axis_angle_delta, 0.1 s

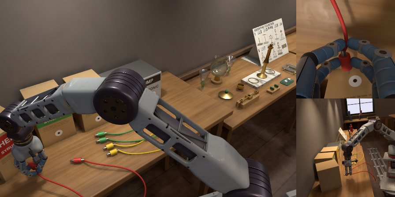R 879 -383 946, 3 -5 -100, 88 48 0, 1, tips 18 -7 147, 18 10 147, -18 15 145, -18 -15 145. Base. Camera 659 304 1682, -24 -77 -58, -95 30 0

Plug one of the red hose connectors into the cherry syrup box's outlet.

position: 1.7 -1.2 -0.8; rotation: -0.07 -0.23 -0.97 2.1; gripper: 0.0; thumb: 0.1 3.5 -2.5; index: 0.0 -4.8 -3.8; middle: 0.0 -4.4 -3.2; ring: 0.0 4.4 -3.1
